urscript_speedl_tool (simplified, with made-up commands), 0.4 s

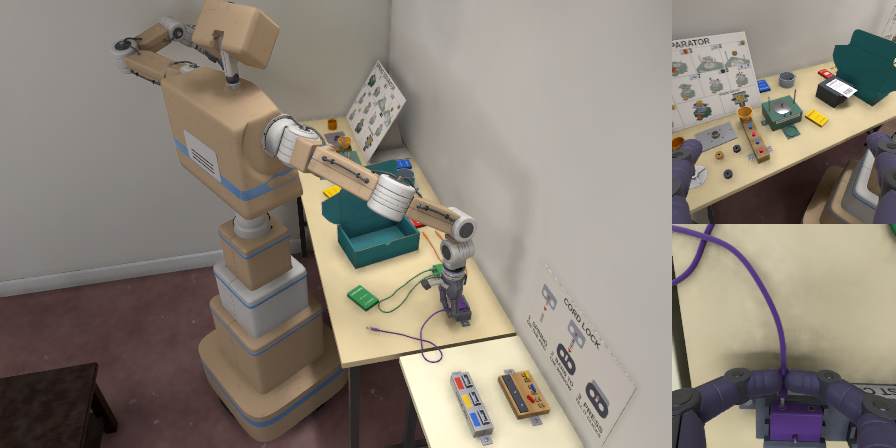R 287 1129 988, -1 100 0, -19 0 98, 1, tips 0 -9 129, 0 8 131. L -369 764 1869, 85 46 -26, -26 -8 -96, 126, tips 0 75 146, 0 -74 147. Base. Camera 1159, -2 63 78, 100 3 0

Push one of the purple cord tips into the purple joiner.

right: speedl(in_tool([-0.027, -0.001, 0.000, 0.00, 0.00, 0.00]), a=5)
right: rq_move(255)
right: set_thumb([0.000, 0.000, 0.000])
right: set_index([0.000, 0.000, 0.000])
left: speedl(in_tool([0.000, 0.001, -0.001, 0.00, 0.00, 0.00]), a=5)
left: rq_move(0)
left: set_thumb([0.000, 0.000, 0.000])
left: set_index([0.000, 0.000, 0.000])
set_base([0.000, 0.000, 0.000])
